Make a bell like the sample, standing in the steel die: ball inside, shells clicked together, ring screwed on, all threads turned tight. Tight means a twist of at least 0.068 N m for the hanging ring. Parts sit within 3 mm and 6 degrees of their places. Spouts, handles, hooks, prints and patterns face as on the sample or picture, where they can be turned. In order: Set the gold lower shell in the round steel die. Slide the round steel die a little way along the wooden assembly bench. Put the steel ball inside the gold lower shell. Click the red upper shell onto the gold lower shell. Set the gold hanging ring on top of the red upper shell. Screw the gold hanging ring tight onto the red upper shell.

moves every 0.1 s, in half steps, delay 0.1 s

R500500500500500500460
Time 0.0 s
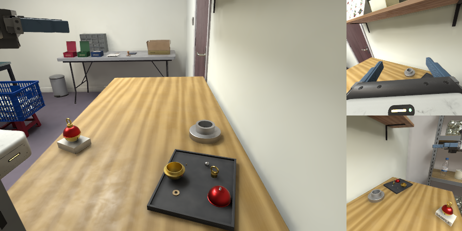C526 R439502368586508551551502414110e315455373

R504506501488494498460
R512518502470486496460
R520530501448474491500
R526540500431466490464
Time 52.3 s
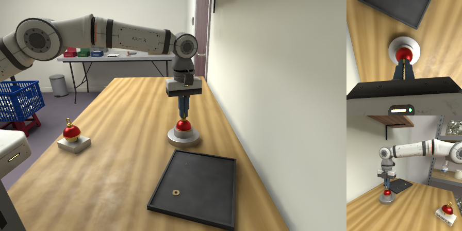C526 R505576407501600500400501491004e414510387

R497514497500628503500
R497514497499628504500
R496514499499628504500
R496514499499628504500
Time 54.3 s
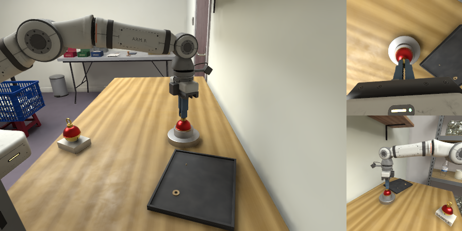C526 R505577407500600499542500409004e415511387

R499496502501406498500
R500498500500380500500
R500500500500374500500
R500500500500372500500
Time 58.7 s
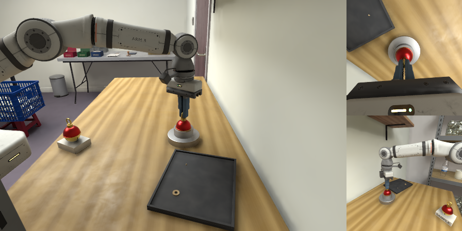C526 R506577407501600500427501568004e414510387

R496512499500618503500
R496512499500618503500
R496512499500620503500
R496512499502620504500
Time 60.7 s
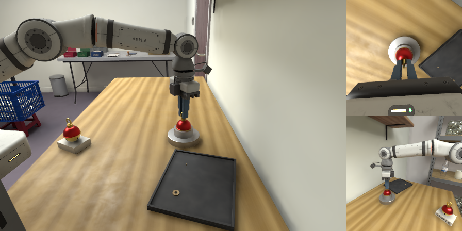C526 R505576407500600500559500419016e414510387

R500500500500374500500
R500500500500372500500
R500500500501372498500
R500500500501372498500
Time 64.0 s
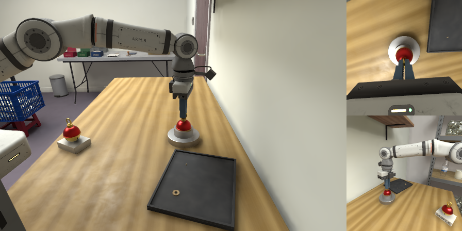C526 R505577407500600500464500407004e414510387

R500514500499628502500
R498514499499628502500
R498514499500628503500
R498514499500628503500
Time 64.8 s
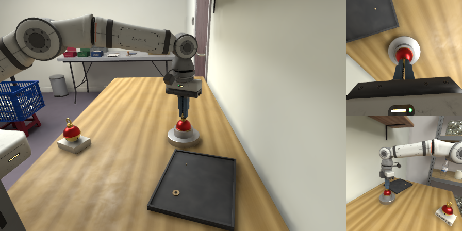C526 R505577407501600500417501556004e414510387

R496514499500628503500
R496514499500628503500
R496514499502628504500
R496514499502628504500
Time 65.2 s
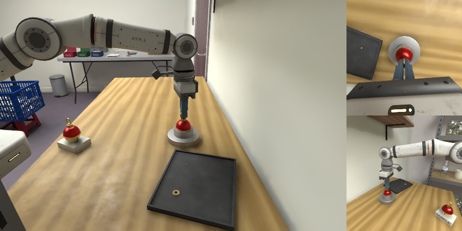C526 R505577407502600500492501600004e414510387

R494514501500628503500
R496514502500628503500
R496514502502628504500
R496514502503628503500
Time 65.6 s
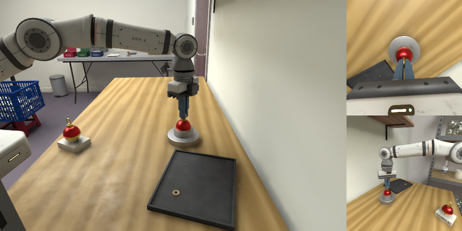C526 R505577407501600499573500568004e414510387

R497514503502628501500
R497514503502628501500
R497514503502628501500
R500514503502630501500
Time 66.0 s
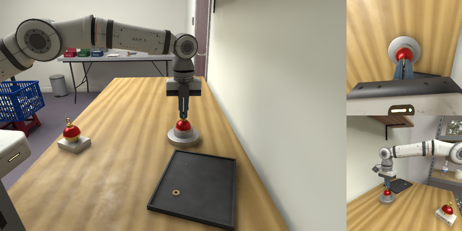C526 R505577406500600499599499486004e415510387

R500514503502630501500
R500512503502620501500
R500506503500578500500
R502498501500524500532
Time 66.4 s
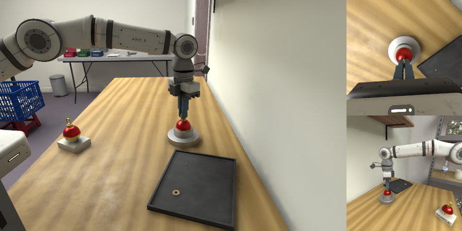C526 R505577407500600499552500414004e415511387

R502496501501456498500
R500496500503406500500
R498498499501380498500
R500500500500374500500
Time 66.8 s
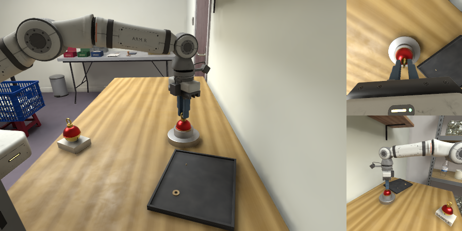C526 R505576407500600500567500426021e414510387

R500500500500372500500
R499500502500372500500
R500500500501372498500
R500500500501374498500
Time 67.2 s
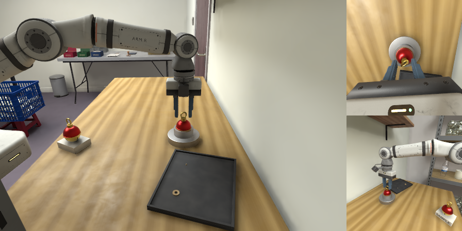C526 R505577407500600500600500506036e414510387

R500500500500374500500
R500500500500374500500
R500500500500372500500
R498500499500372500500
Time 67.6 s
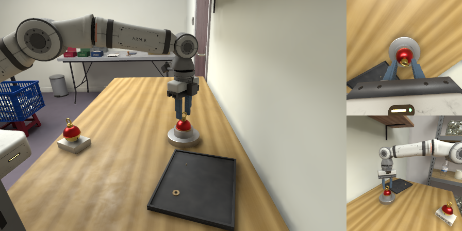C526 R505577407500600500558500582036e414510387

R498500499500374500500
R499500502500374500500
R500500500501372498500
R500500500501372498500
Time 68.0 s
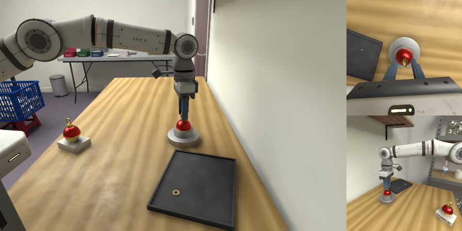C526 R505577407500600500472500596036e415510387

R500500500501374498500
R500500500498374499500
R500500500498374499500
R500498500500372500500
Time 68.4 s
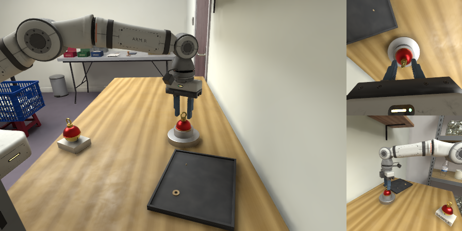C526 R505577407500600500407500538036e414510387

R499500502500372500500
R500500500501374498500
R500500500501374498500
R498500499500374500464
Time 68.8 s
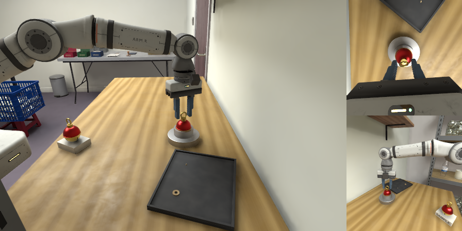C526 R505577407500600500413500451036e415510387

R500500500500372500500
R499500502501380498500
R500498500501422498500
hold
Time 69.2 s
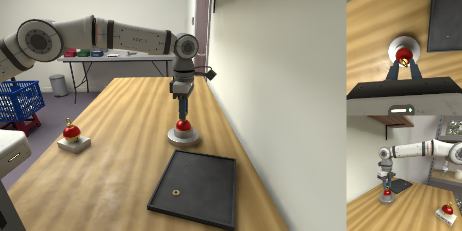C526 R505577407500600500483500401022e415510387

R500500500
hold
hold
hold
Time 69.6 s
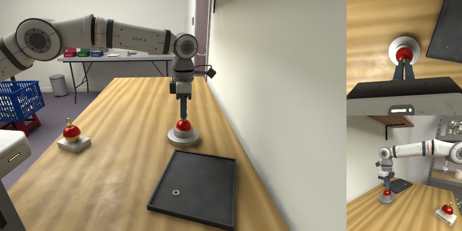C526 R505577407500600500496500400004e414510387

R498508499500546500500
R498514499499592502500
R498514499499618502500
R500514500500620503500
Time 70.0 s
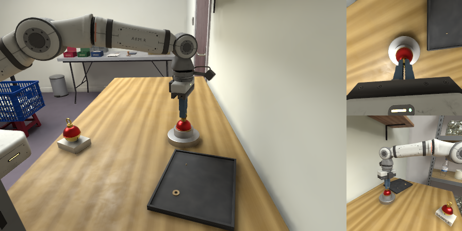C526 R505577407501600500457500410004e414510387

R500514500500620503500
R498516499500620503500
R498516499500620503500
R498516499500620503500
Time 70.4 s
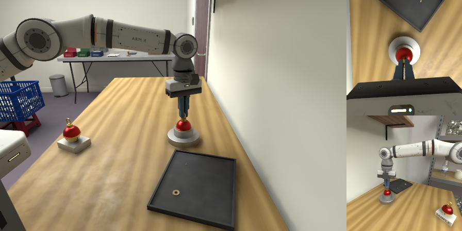C526 R505577407501600500404501472004e414510387

R497516497500620503500
R497516497500620503500
R497516497500620503500
R497516497500620503500
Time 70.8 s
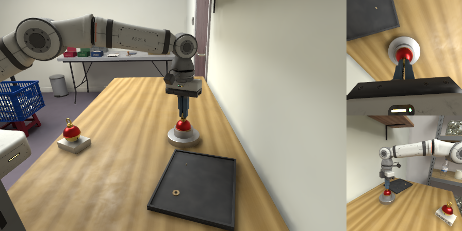C526 R505577407501600500415501552004e414510387

R497516497500620503500
R496516499500620503500
R496516499502620504500
R496516499502620504500
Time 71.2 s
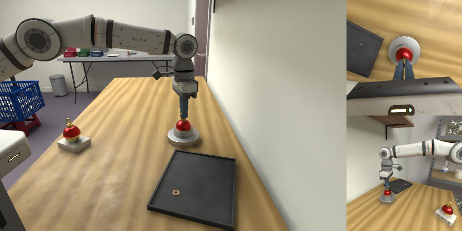C526 R506577407501600499482501598004e414510387

R494516501500620503500
R496516502500620503500
R496516502500620503500
R496516502502620504500
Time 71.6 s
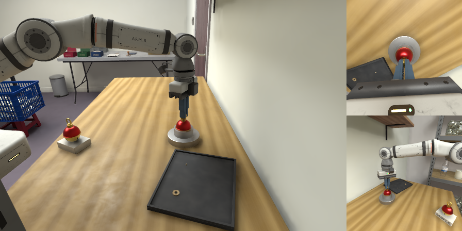C526 R505577407501600499561500579004e414510387

R496514502502622501500
R496514505502622501500
R496514505502620501500
R497514503502620501500
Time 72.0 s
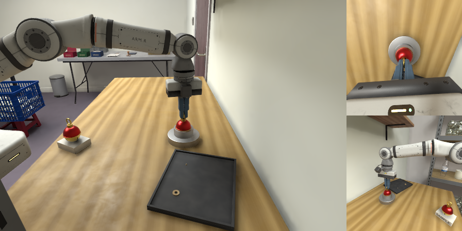C526 R505577406501600499600499507004e414510387

R499514504502620501500
R499514504502614501500
R500506503502574501500
R500500503502524501532
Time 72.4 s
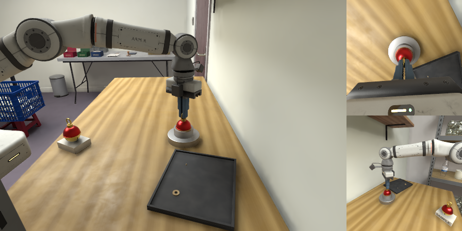C526 R505577407500600499575499434004e414510387

R500498503502464501500
R499498502500420500500
R500498500501396498500
R500500500501392498500
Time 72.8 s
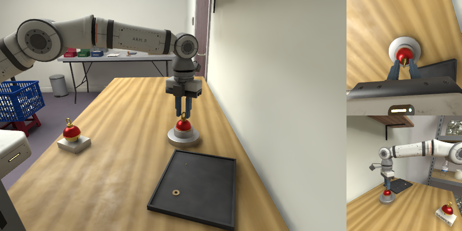C526 R505577407500600499592500460028e415510387

R500500500500392500500
R498500499500392500500
R500500500500390500500
R500500500500390500500
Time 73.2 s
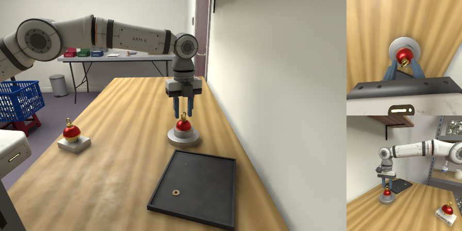C526 R505577407500600500593500536036e414510387

R500500500500390500500
R500500500501392498500
R498500499501392498500
R498500499500392500464
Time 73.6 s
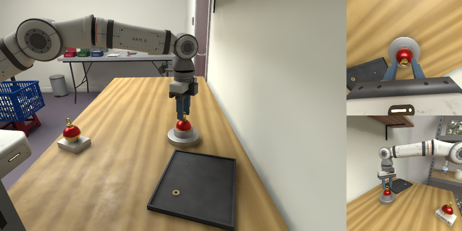C526 R505577407500600500542500591036e414510387

R499500502500390500500
R500500500500398500500
R500500500500434500500
R500500500500474500500
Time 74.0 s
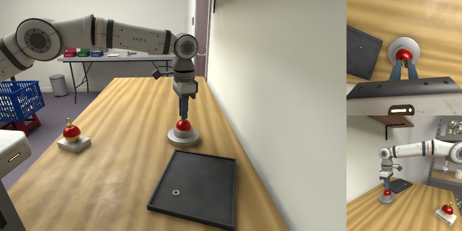C526 R505577407500600500471500596011e414510387

hold
hold
hold
hold
R502516501500538500500
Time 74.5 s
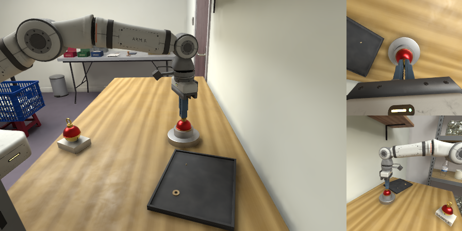C526 R505577407500600500466500594004e415510387

R503528500500574500500
R504530498500594500500
R504532501499592502500
R504532501499572502500
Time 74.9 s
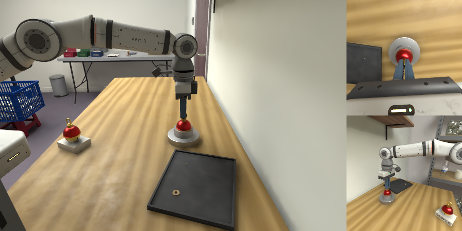C526 R505577407501600500514500599004e415511387

R504532498502548501500
R504532498502528501500
R503532497499518502500
R503532497499510502500
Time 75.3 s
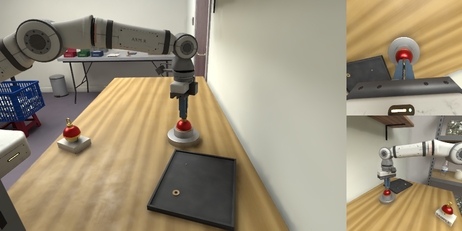C526 R505577407501600500542499591004e415511387

hold
hold
R501516498
R501504498499502502531
R501502498
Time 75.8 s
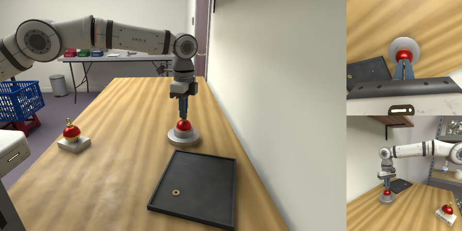C526 R505577407501600500544500590004e415511387

R501500498
R501500498500502500500
hold
hold
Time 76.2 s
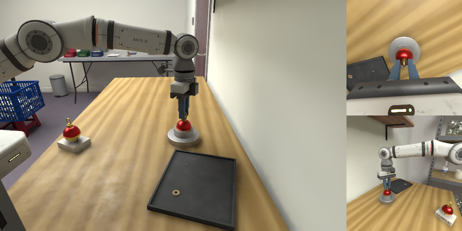C526 R505577407500600500545500589023e415511387

R500500500
hold
hold
hold
R500480500
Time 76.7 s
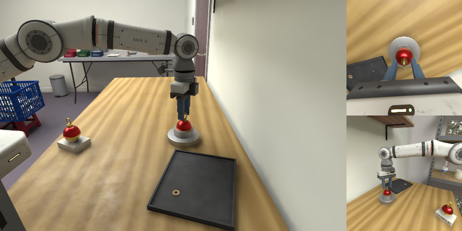C526 R505577407500600500545500589035e415511387

R496458499
R477438494
R454430490
R432428485
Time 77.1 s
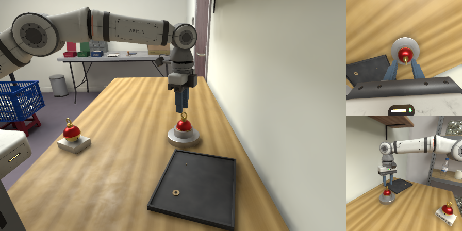C526 R503568406500600500545500589035e413507387

R422438482
R433456484
R455472489
R480488496
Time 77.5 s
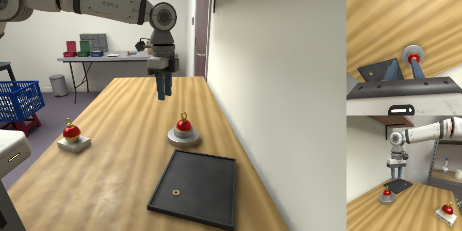C526 R489557403501600500545500589035e400487384

R493496499
hold
hold
hold
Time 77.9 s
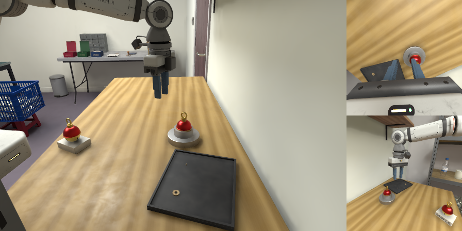C526 R487556403500600500545500589035e397484383

hold
hold
hold
hold
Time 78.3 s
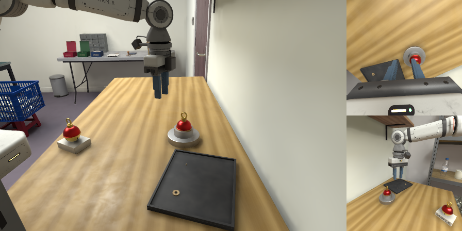C526 R487556403500600500545500589035e397485383

hold
hold
hold
hold
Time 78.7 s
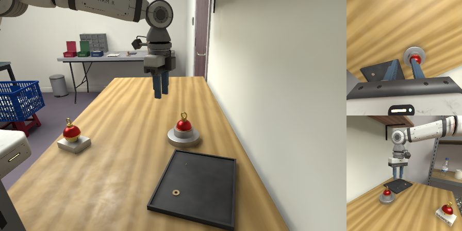C526 R487556403500600500545500589035e397485383

done
